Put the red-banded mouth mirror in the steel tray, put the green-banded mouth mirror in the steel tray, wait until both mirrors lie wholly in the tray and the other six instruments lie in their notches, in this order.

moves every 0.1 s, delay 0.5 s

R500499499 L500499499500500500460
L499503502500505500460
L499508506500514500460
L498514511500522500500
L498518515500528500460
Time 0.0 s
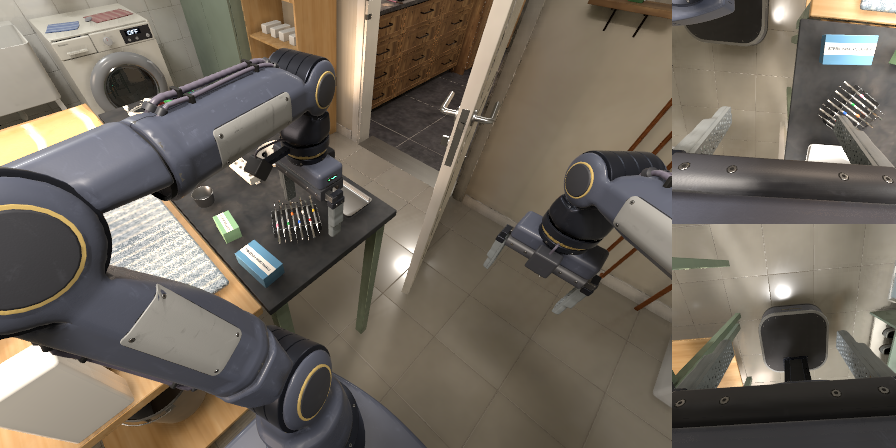C549 R575618319500600500569500428110e573542242 L485602345500600500431500572110e444538278

L498519517501530500460
L498519517501531500460
L497520517501532500460
L497519517500531500465
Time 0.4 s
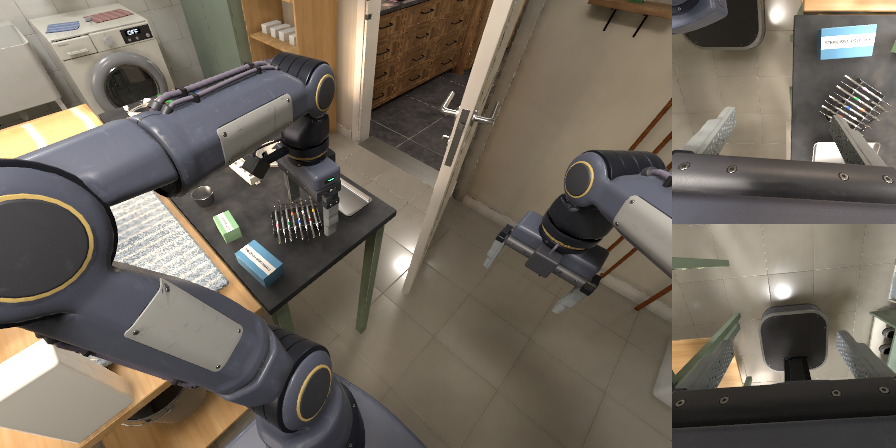C549 R575618319500600500569500428110e573542242 L484604348500600500441500580094e445538280

L497520517500532500500
L498520517501532500500
L498520517501532500500
L498520517500532500500
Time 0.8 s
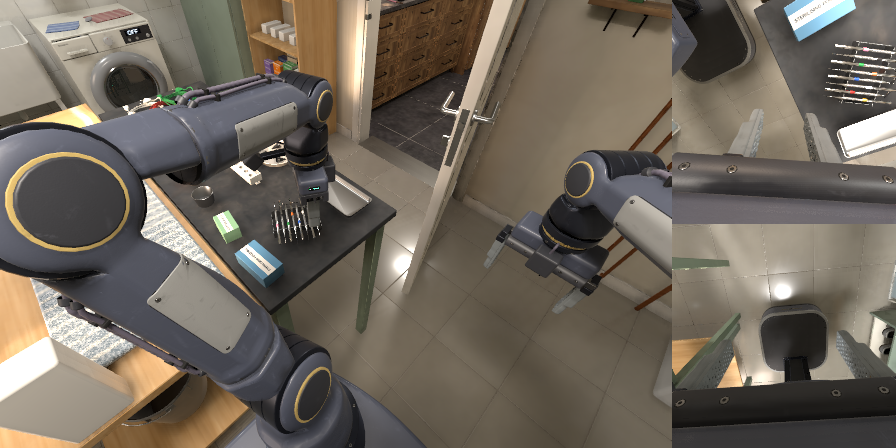C549 R575618319500600500569500428110e573542242 L484613355500600500480500598036e447537287

L498520516500531500500
L498521515501531499500
L498521514501531499500
L498522513501532500500
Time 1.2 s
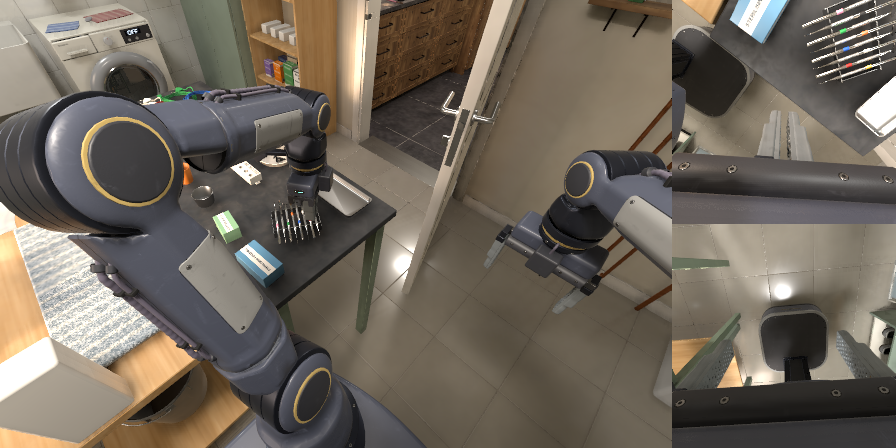C549 R575618319500600500569500428110e573542242 L483622363500600500526500597006e452536294

L498522512501531500500
L498523511500531500500
L498523508500527500500
L499524505501522500500
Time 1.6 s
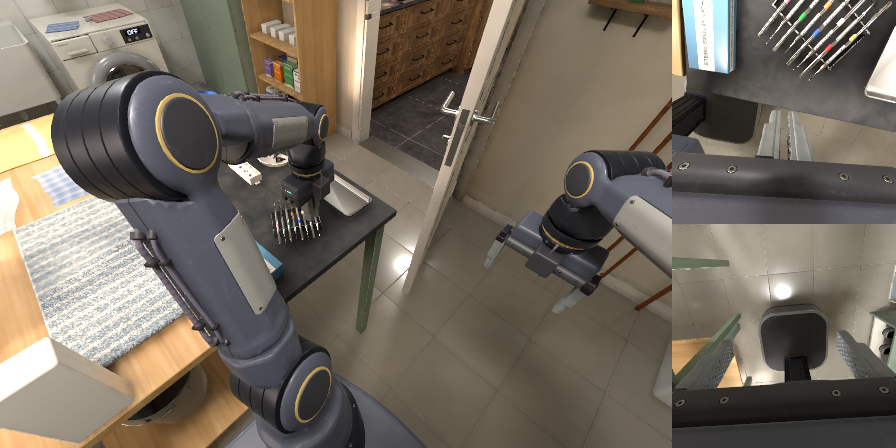C549 R575618319500600500569500428110e573542242 L482631370500600500566500575006e457537303

L500522502501513500500
L500519500500505500500
L500513499
hold
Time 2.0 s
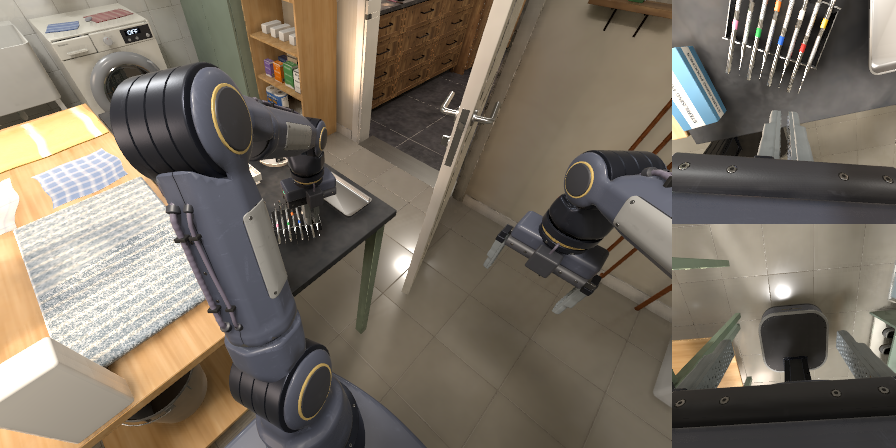C549 R575618319500600500569500428110e573542242 L481641376500600499592500539006e463538312

hold
hold
hold
hold
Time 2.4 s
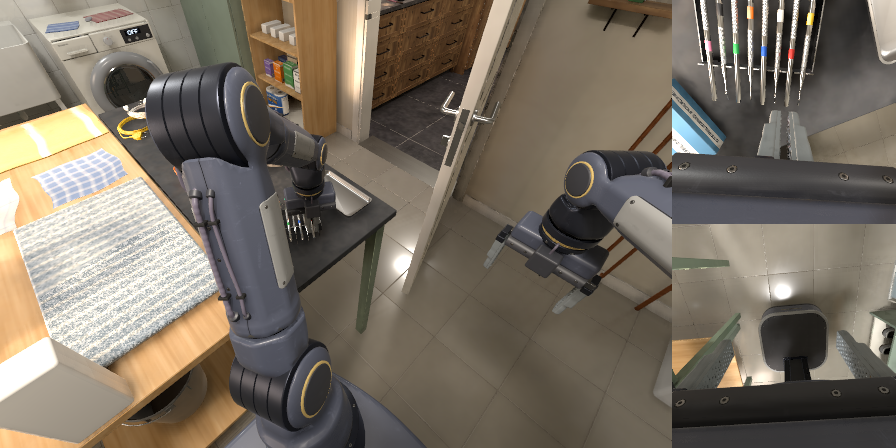C549 R575618319500600500569500428110e573542242 L481650377500600499597500523006e466541318

L500498498
hold
hold
hold
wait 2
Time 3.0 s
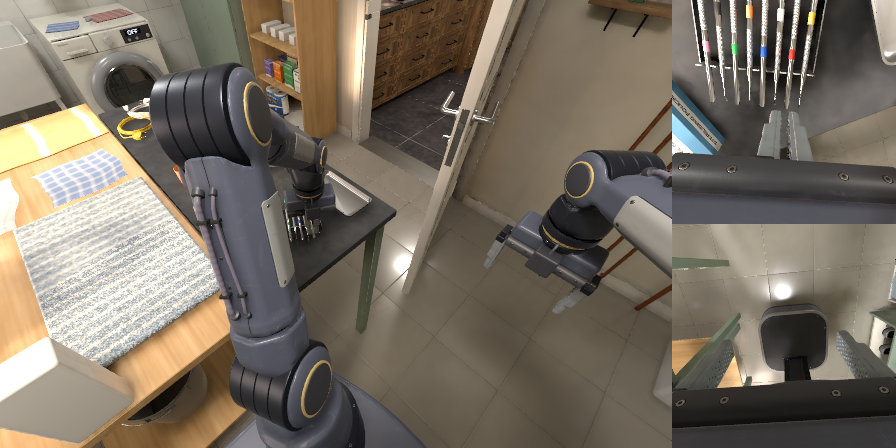C549 R575618319500600500569500428110e573542242 L481651377500600499597500523006e466541319

hold
L502507500
L503515501501500500500
L502516500
L500510499
L500506499
L500505499
L500505499
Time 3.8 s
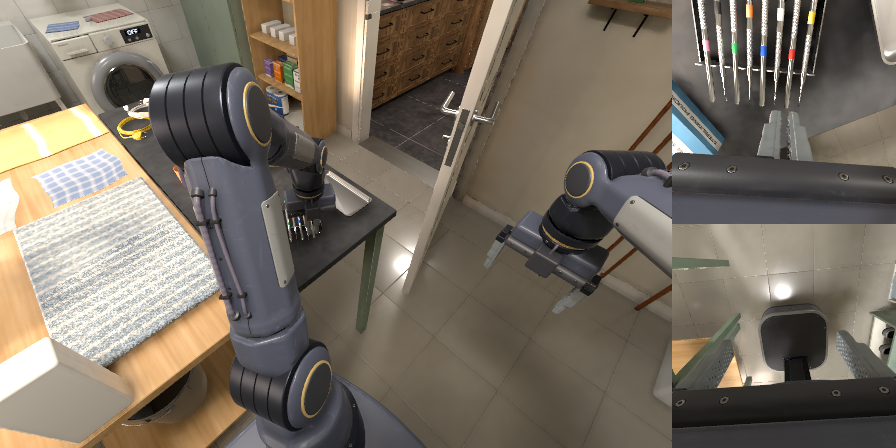C549 R575618319500600500569500428110e573542242 L481652377500600500597500523006e466541320

L500504498
hold
hold
hold
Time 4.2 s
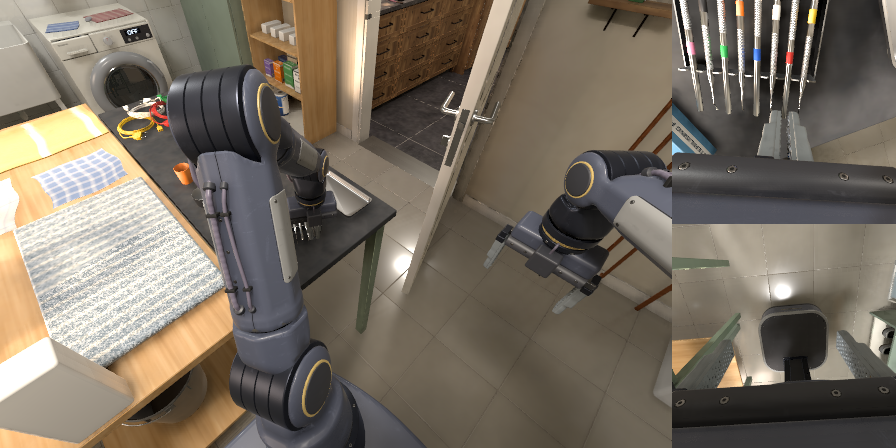C549 R575618319500600500569500428110e573542242 L481657377500600500597500523006e468543323

L500499499500500500494
hold
hold
hold
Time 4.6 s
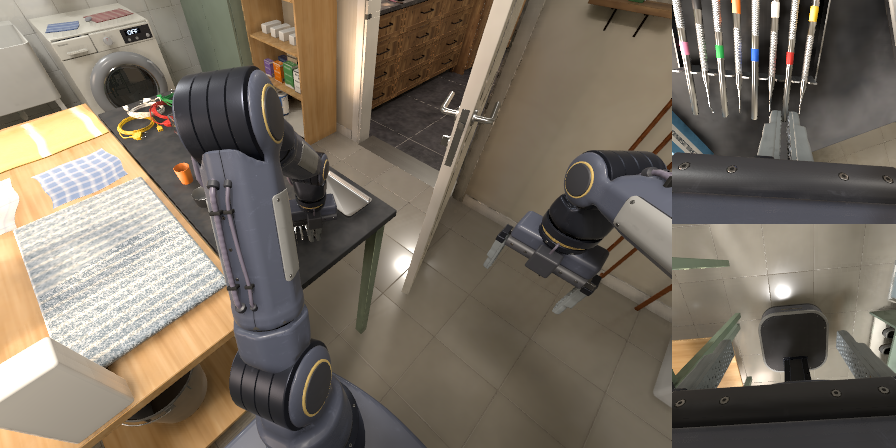C549 R575618319500600500569500428110e573542242 L481659377500600500597500523006e468544324

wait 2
L499499501
L499499503
L498499505
L498498507
L498497507
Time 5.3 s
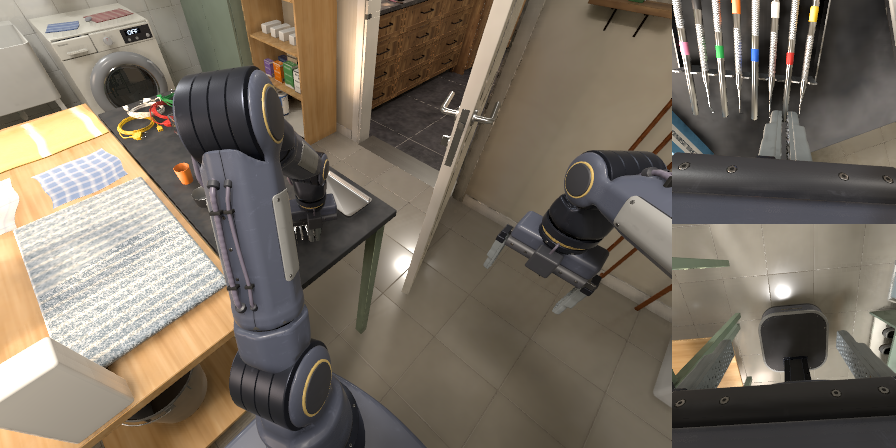C549 R575618319500600500569500428110e573542242 L481659377500600500597500523005e468544324

L499496505
L500490502
L500481501
L500475500
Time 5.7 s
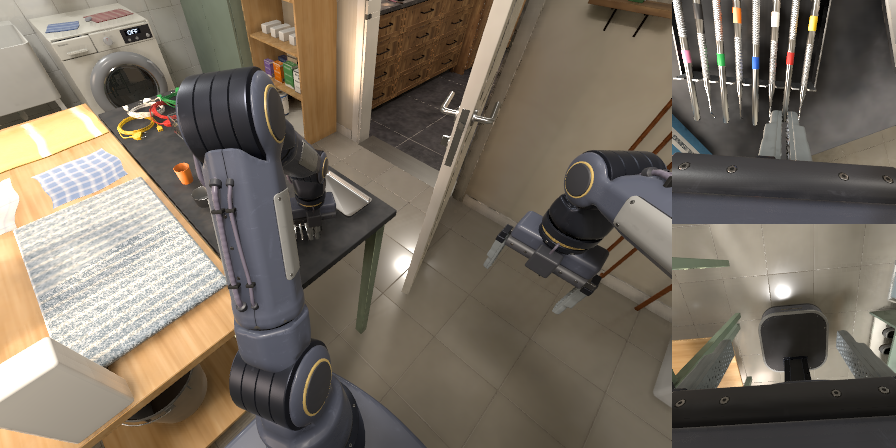C549 R575618319500600500569500428110e573542242 L481659379500600500597500523005e468544325

L500475499
L500481499
L500490498
hold
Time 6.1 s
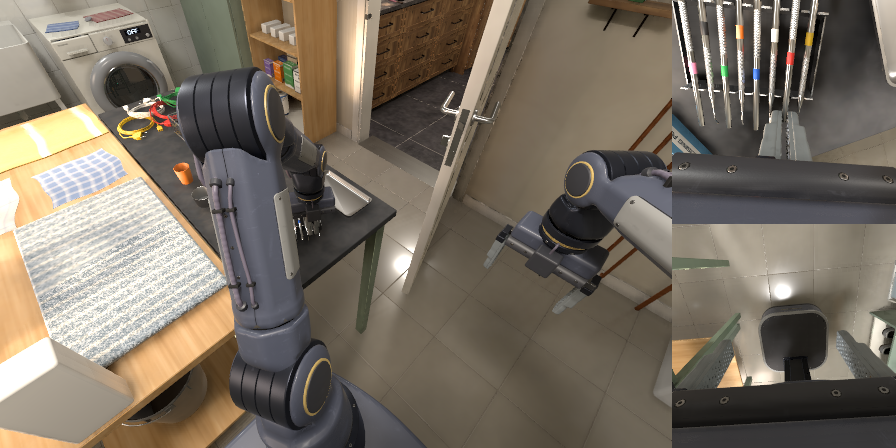C549 R575618318500600500569500428110e573542242 L480657381500600500597500523005e468544326

hold
hold
L509499509501497500500
L520498519501493501500
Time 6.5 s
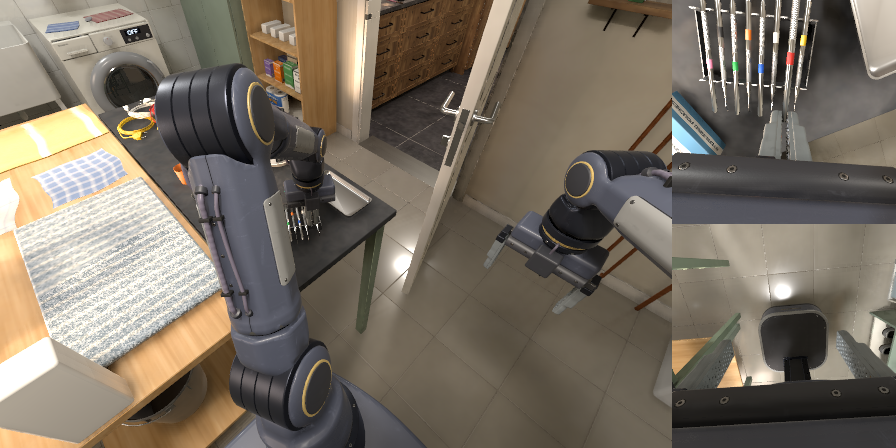C549 R575618319500600500569500428110e573542242 L480648382500600500597500523005e466542321

L530498528502488501500
L535498532503484501500
L537497534503483501500
L537497534503483501500
L537500535503483501500
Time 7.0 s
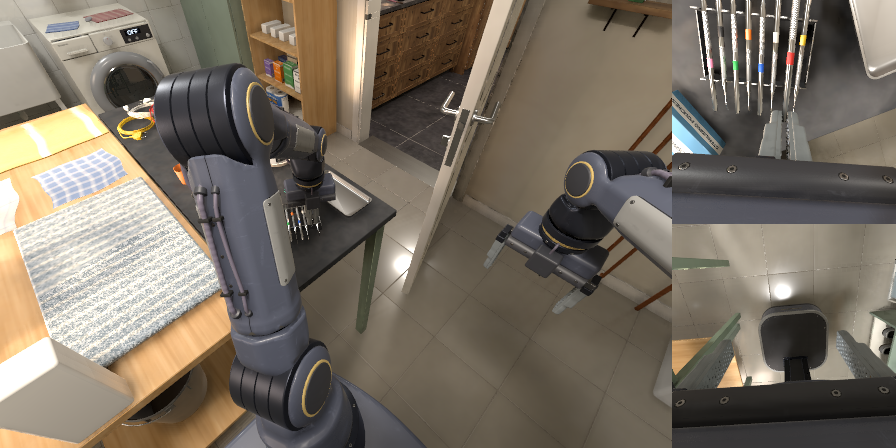C549 R575618319500600500569500428110e573542242 L482648383500600500597500525005e467542321

L535506533503484501500
L529516526503485501500
L521525519503486501500
L510528509502492501500
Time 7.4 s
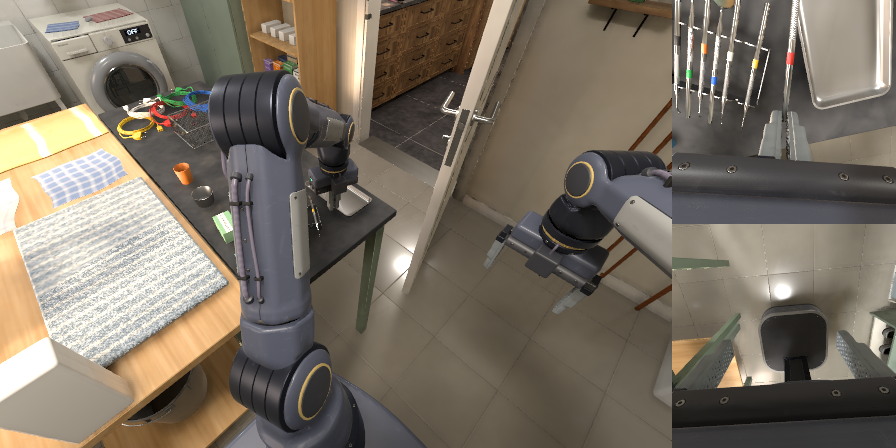C549 R575618319500600500569500428110e573542242 L495647396498600503590501544005e476547331

L503526503501497500500
L500518499e507509506
L500511498
L500506498
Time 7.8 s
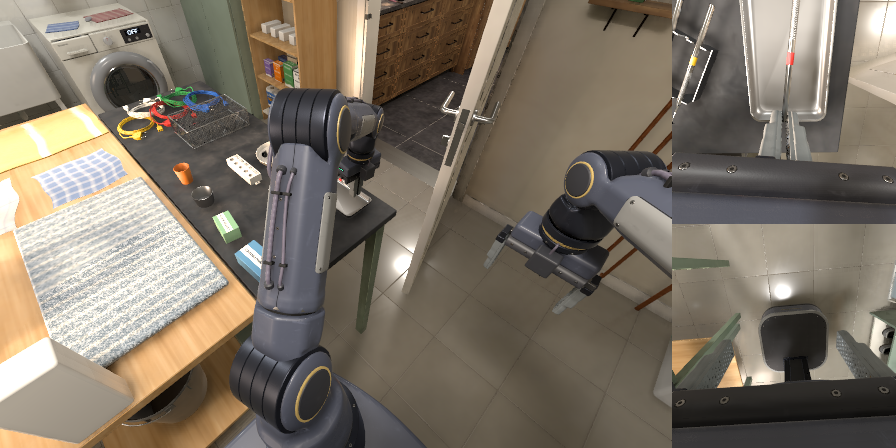C549 R575618318500600500569500428110e572542242 L510650410495600505577501564005e489557341

L499503499500500500514
L499500499500500500510
L500499499
hold
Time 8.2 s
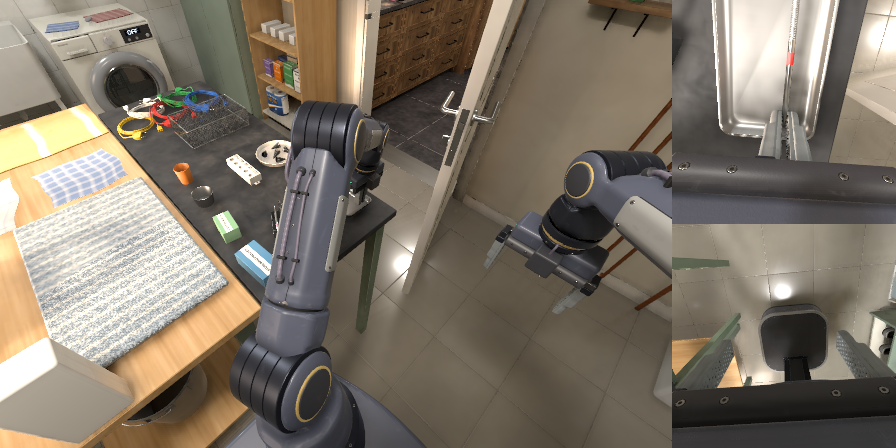C549 R575618318500600500569500428110e572542242 L512660413494600506571500570005e493563345

hold
hold
hold
hold
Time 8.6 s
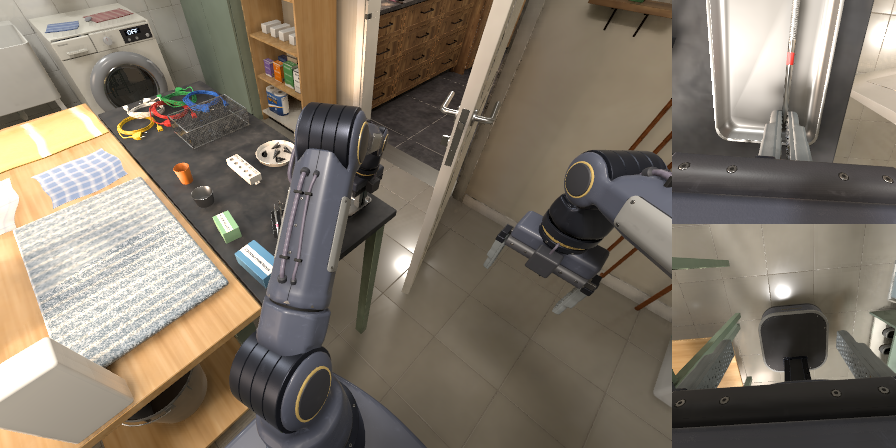C549 R575618318500600500569500428110e572542242 L512663413494600506572500570005e494564346

L500485499500501500494
L498471497500502500500
L490462490499506499500
L479465480498510499500
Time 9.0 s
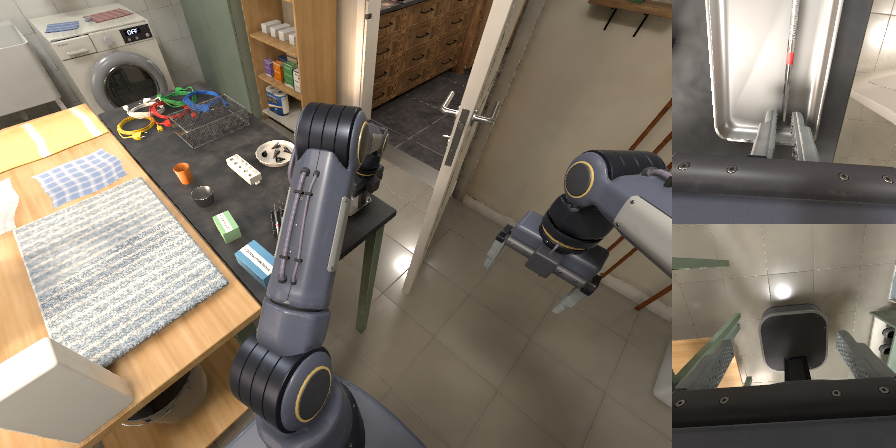C549 R575618318500600500569500428110e572542242 L512663413494600506572500570015e494564346

L468475472498513499500
L462489466498513499500
L458497464498513499500
L458499464498513500500
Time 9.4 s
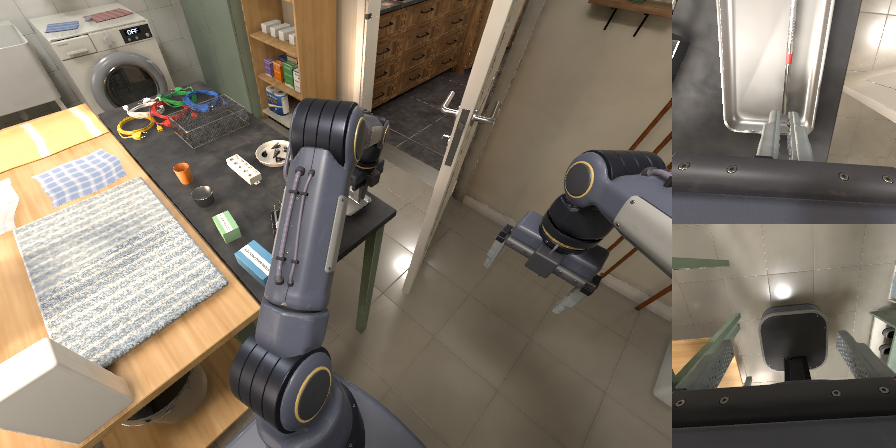C549 R575618318500600500569500428110e572542242 L512656412495600506573500568007e493561344

L458499463498513499500
L458499463498512499500
L458499463498512499500
L460501465498512500500
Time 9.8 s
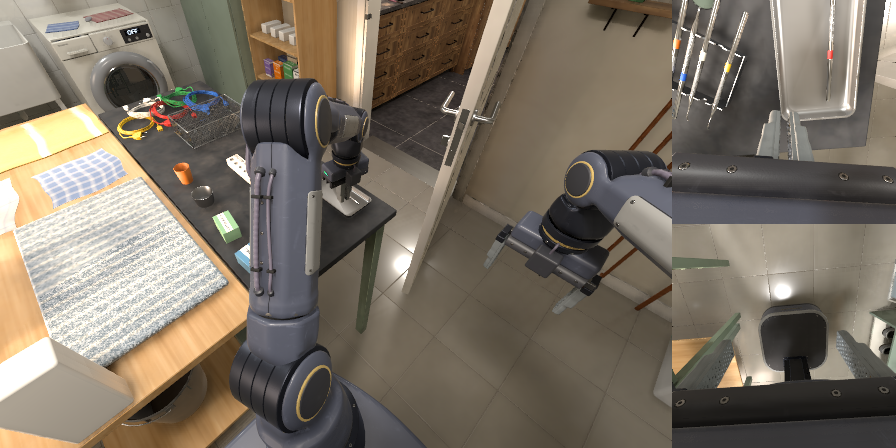C549 R575618318500600500569500428110e572542242 L498648401497600504584500554007e481550335

L465506469498511500500
L474511477499509499500
L484514485499505499500
L493514493
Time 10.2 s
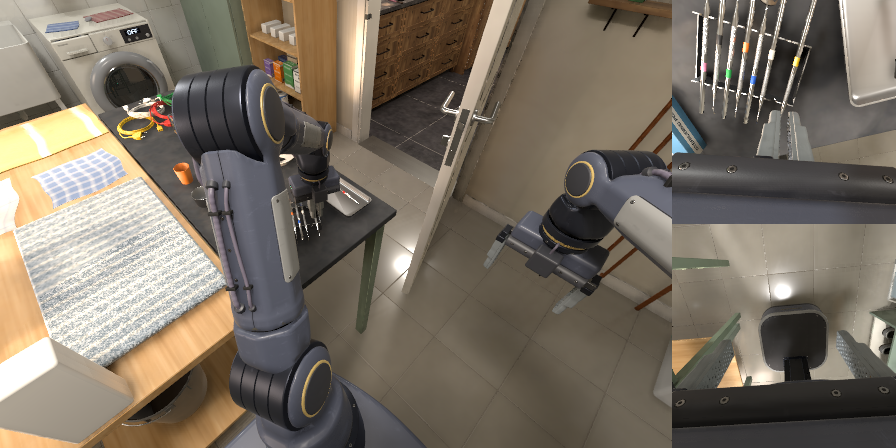C549 R575618318500600500569500428110e573542242 L481648386499600502593500538007e469543324

L499509498
L500503499
hold
hold
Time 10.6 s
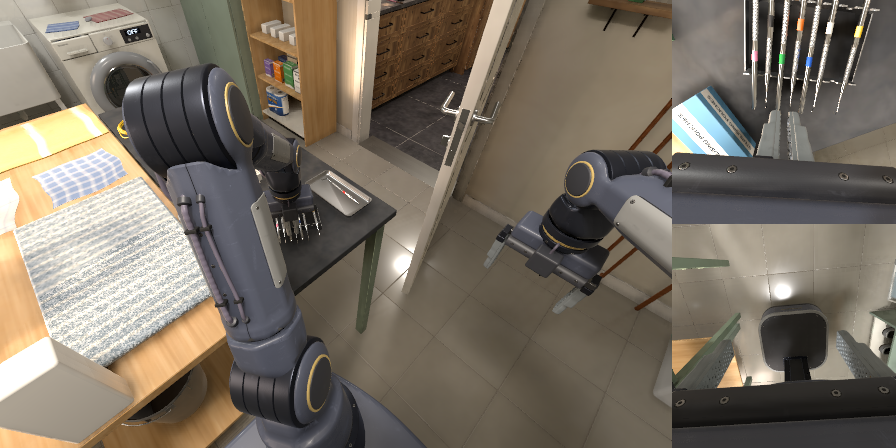C549 R575618319500600500569500428110e573542242 L467651375501600500597499523007e462540316

hold
hold
hold
L500504498500501501500
L501508498
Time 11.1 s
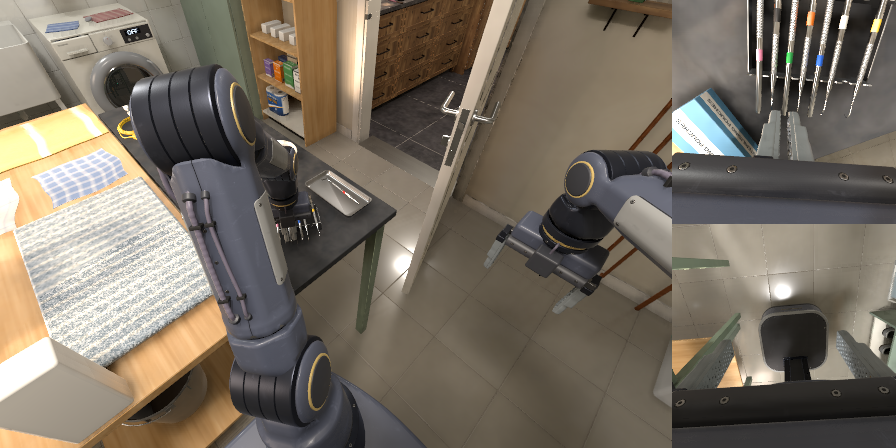C549 R575618319500600500569500428110e573542242 L467655374501600500597500523007e462541318

L501508498
L500506499
L500504499
L500503499
L500502499
hold
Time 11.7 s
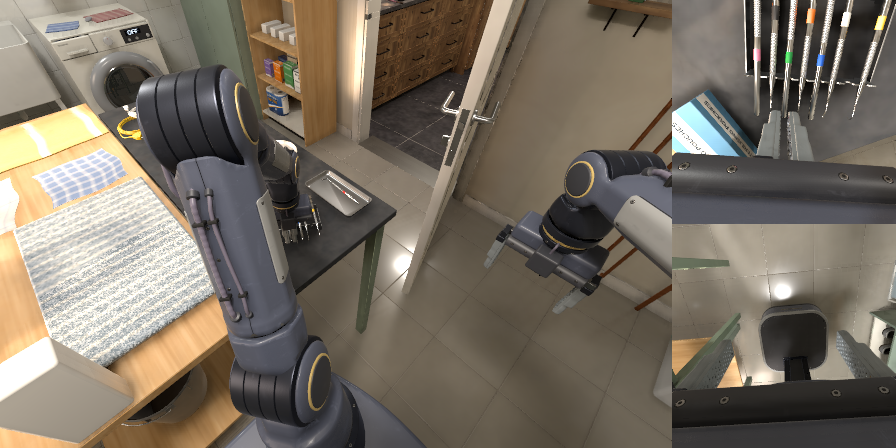C549 R575618319500600500569500428110e573542242 L467656374500600500597500522007e463542319

hold
hold
L500499498501500500493
hold
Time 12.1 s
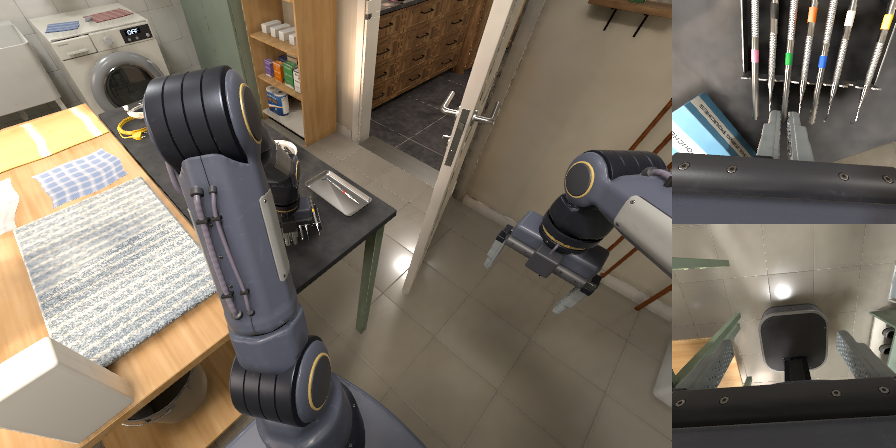C549 R575618319500600500569500428110e573542242 L467659374500600500597501522007e463542321

L500499499500500500500
hold
L499499500
L499498503
L498498506
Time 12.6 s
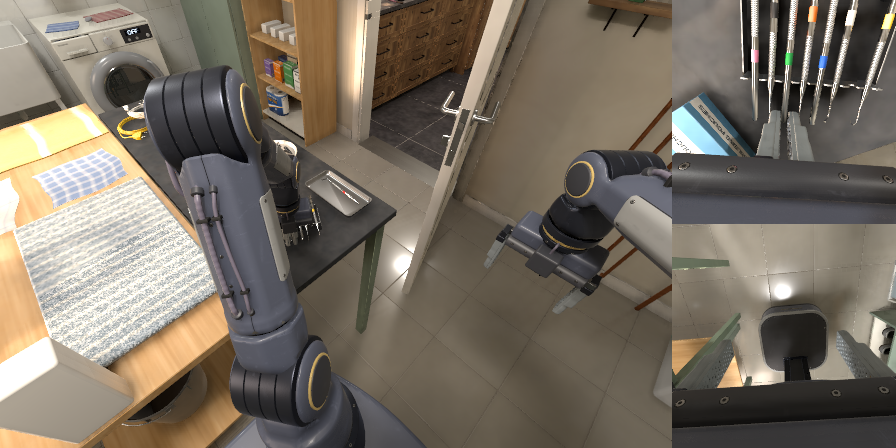C549 R575618319500600500569500428110e573542242 L467659374500600500597500522006e463543321

L498499507
L498498506
L499495505
L499489503
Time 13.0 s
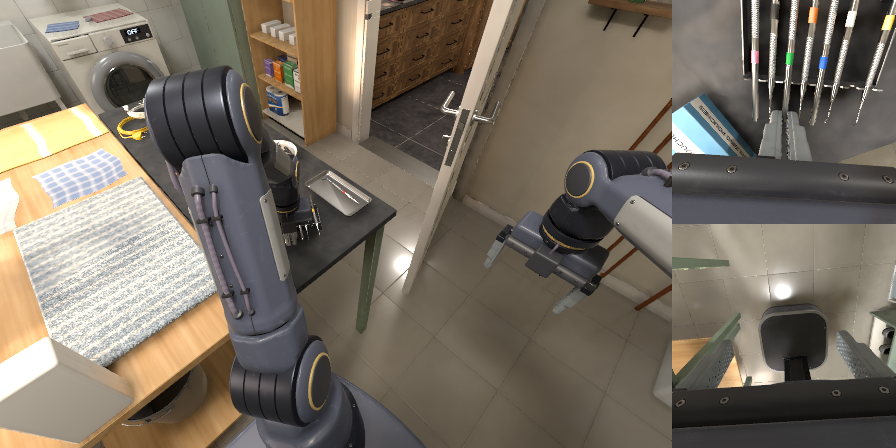C549 R575618319500600500569500428110e573542242 L467659374500600500597500522005e463543321

L500481501
L500476499
L500475498
L500481499
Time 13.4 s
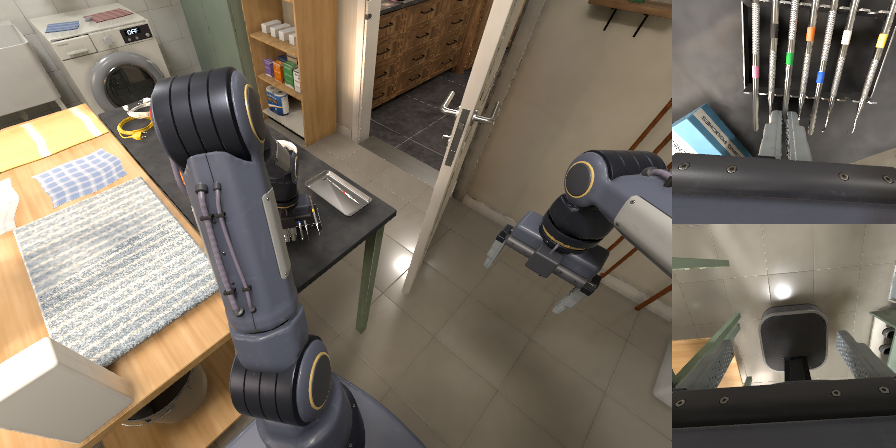C549 R575618319500600500569500428110e573542242 L466659377500600500597500522005e463544323

L500490499
hold
hold
hold
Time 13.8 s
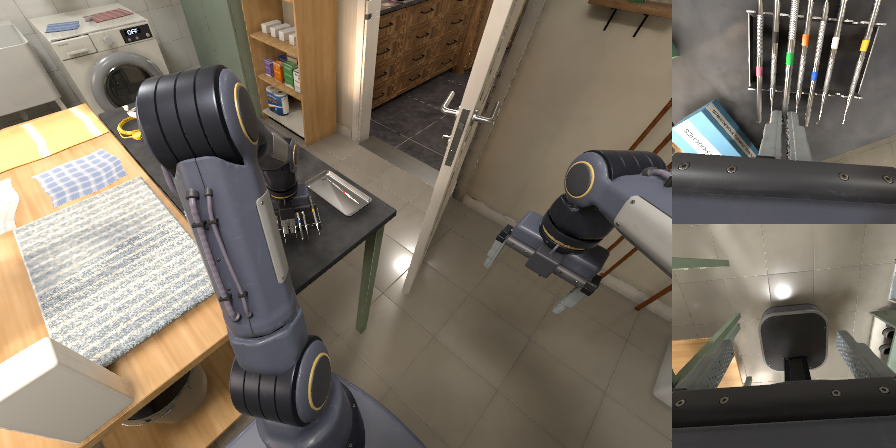C549 R575618318500600500569500428110e573542242 L466652378500600500597500522005e463542319

hold
L512499507501496500500
L526498517501492500500
L537498524502488501500e519507520
L543497529503485501500
L546497530503484501500
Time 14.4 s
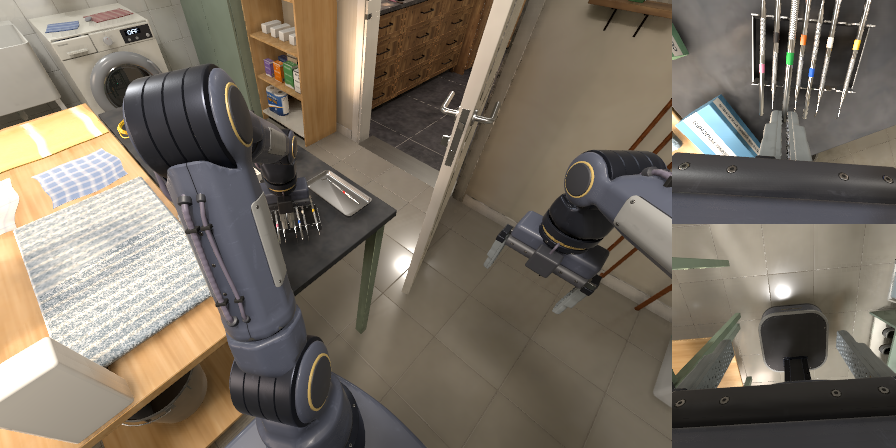C549 R575618319500600500569500428110e573542242 L466648378500600500597500522005e462541316

L544497530503484501500
L546499531503483501500
L544503529503483501500
L537513524503485501500
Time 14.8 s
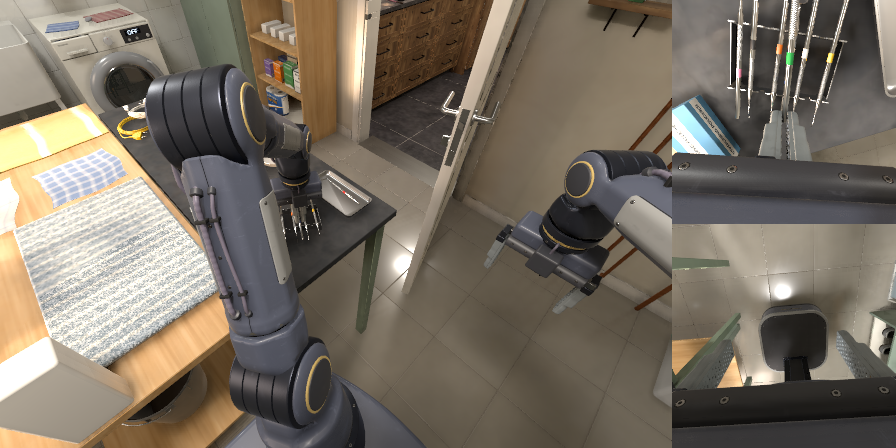C549 R575618319500600500569500428110e573542242 L475647385499600501595501532005e466542321

L528523519503487501500
L517529511502491500500
L506528503501496500500
L500520499
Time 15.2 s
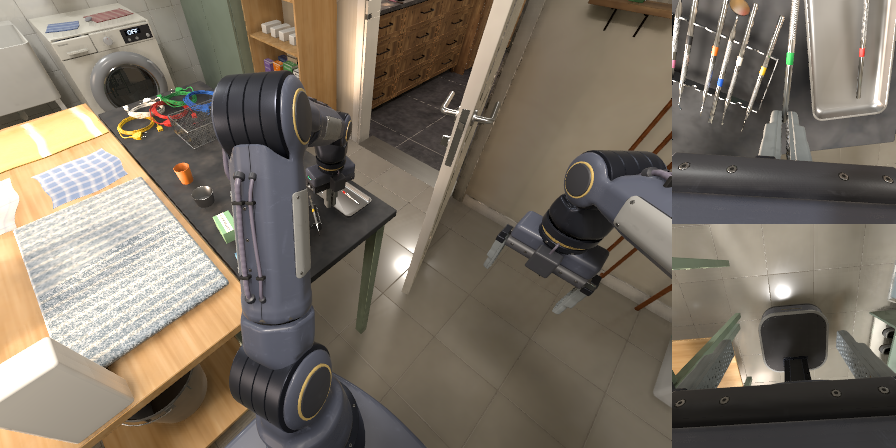C549 R575618318500600500569500428110e573542242 L494647398496600504584501554005e477548331

L500513499
L500506499
L500503499500500500514
L500501498500500500510
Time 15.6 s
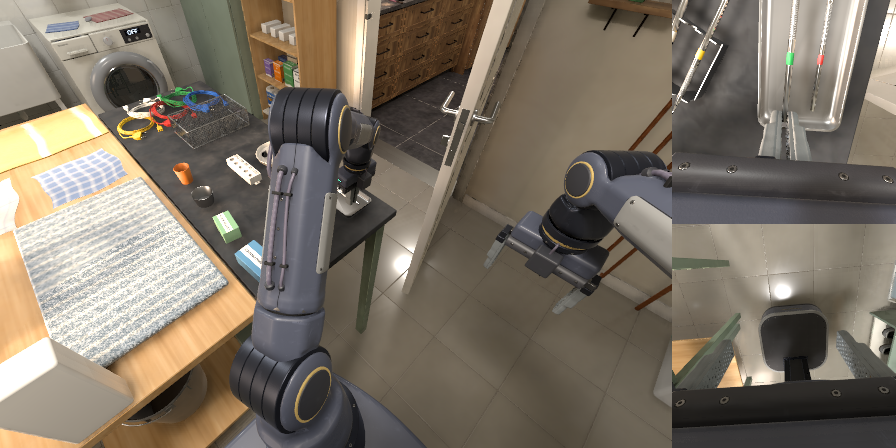C549 R575618318500600500569500428110e572542242 L506656407494600506572500569005e488556340

hold
hold
hold
hold
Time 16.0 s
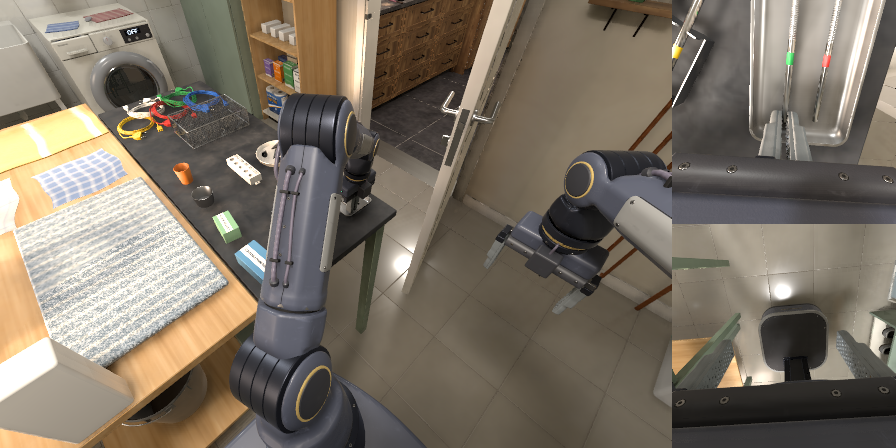C549 R575618318500600500569500428110e572542242 L506663407494600506572500570005e489559342

hold
hold
L500487499
L500474499500500500540
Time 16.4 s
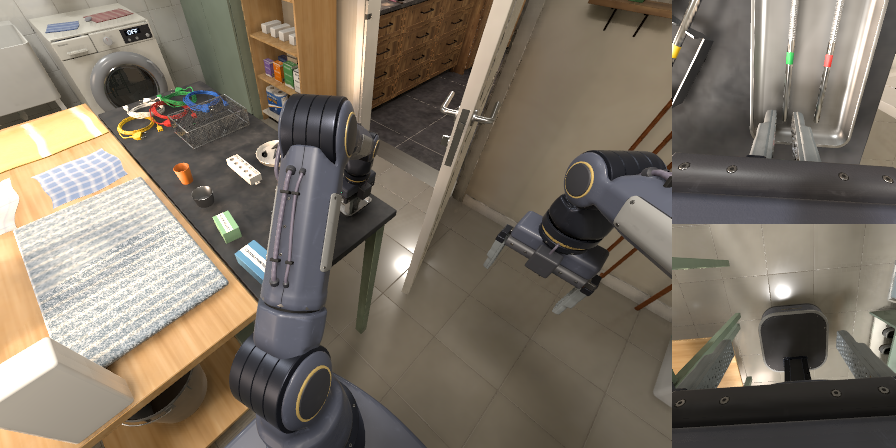C549 R575618318500600500569500428110e572542242 L506663407494600506572500570015e489559343

L501462498501500500540e497486486
L502457496500500500540e497485484
L504455495500500500540
L505459494500500500536
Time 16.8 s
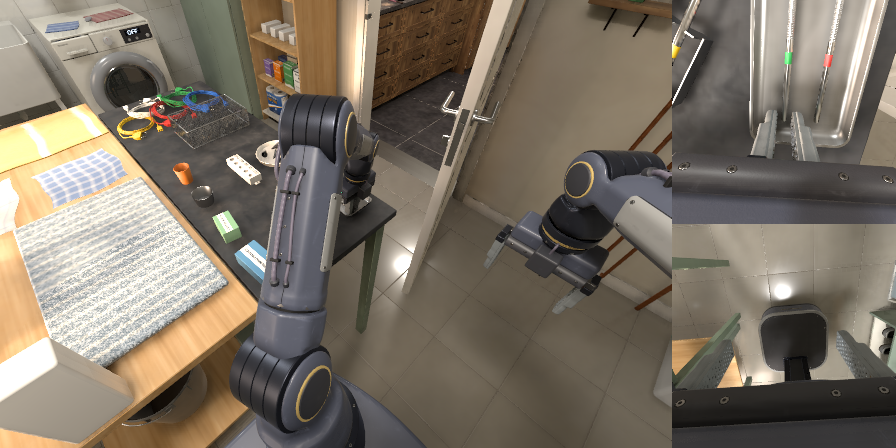C549 R575618318500600500569500428110e572542242 L506663407494600506572500570015e489559343

L505467493
L504475494
L502485496
hold
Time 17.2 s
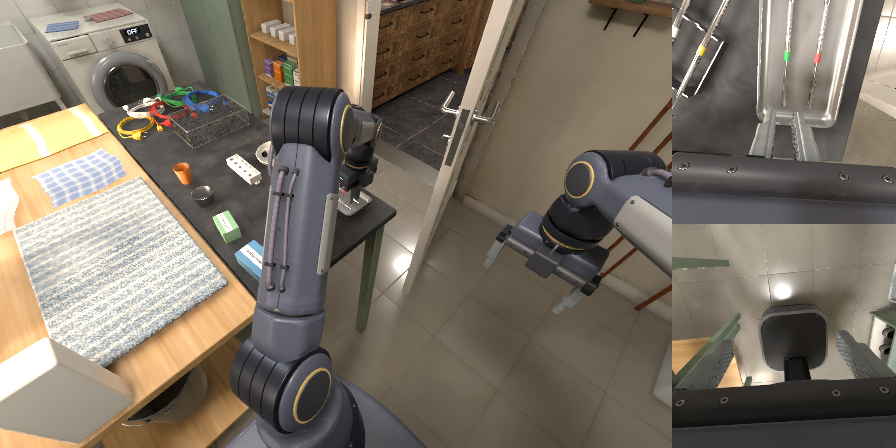C549 R575618318500600500569500428110e572542242 L507650406494600506572500570024e488553337

L500499499
hold
hold
hold
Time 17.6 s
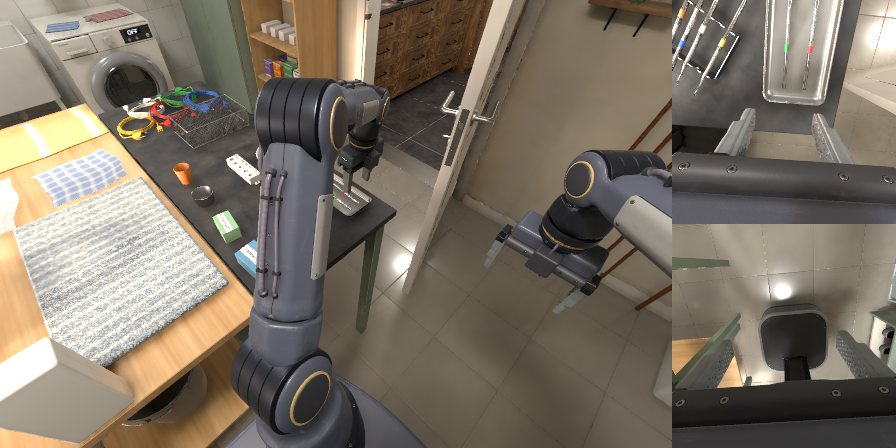C549 R575618318500600500569500428110e572542242 L509636404494600506572500570060e486549332

hold
hold
hold
hold
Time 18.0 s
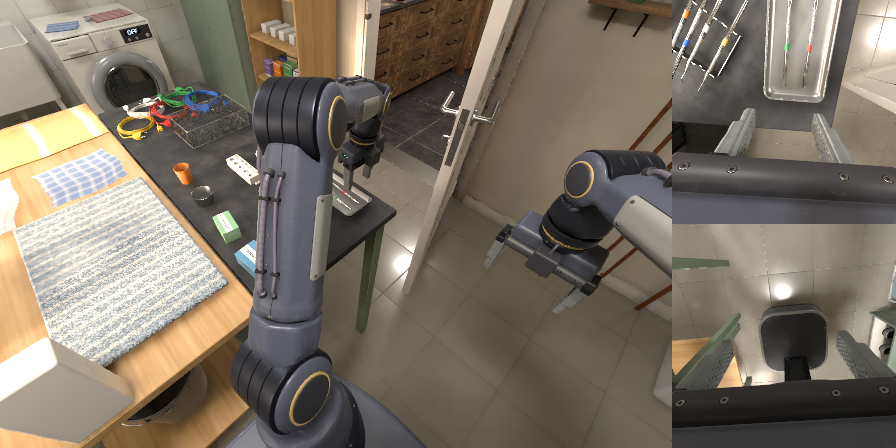C549 R575618318500600500569500428110e572542242 L509634404494600506572500570060e485549332

hold
hold
hold
hold
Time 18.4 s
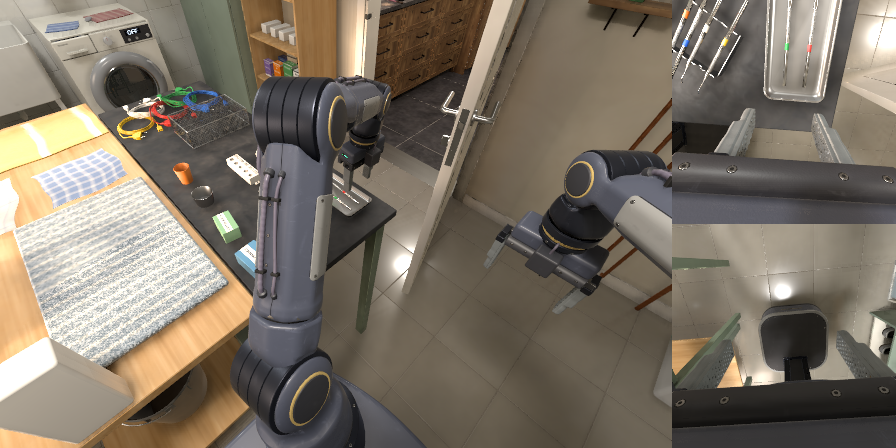C549 R575618318500600500569500428110e572542242 L509634404494600506572500570060e485549332

hold
hold
hold
hold
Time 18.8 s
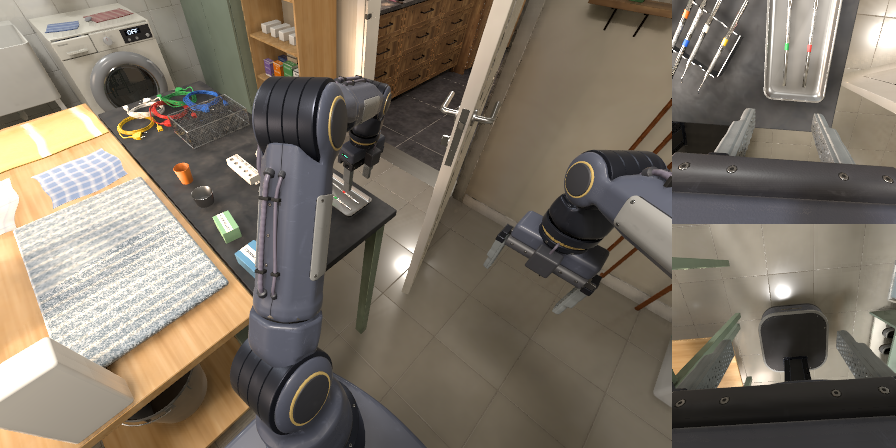C549 R575618318500600500569500428110e572542242 L509634404494600506572500570060e485549332

hold
hold
hold
hold
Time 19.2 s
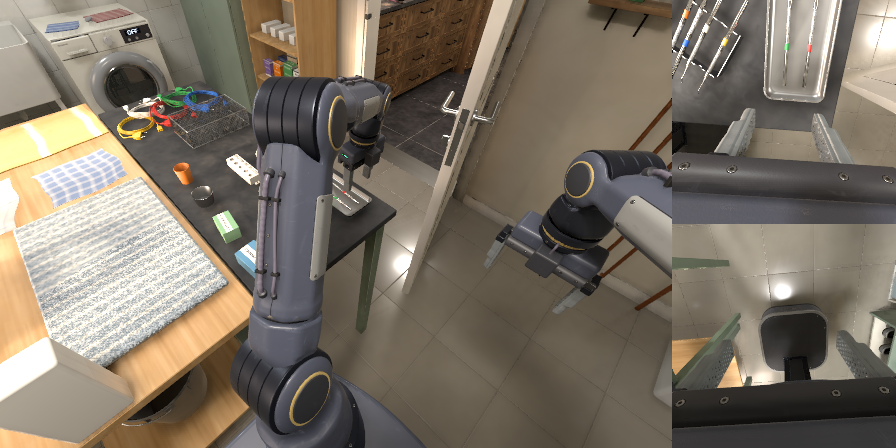C549 R575618318500600500569500428110e572542242 L509634404494600506572500570060e485549332

done
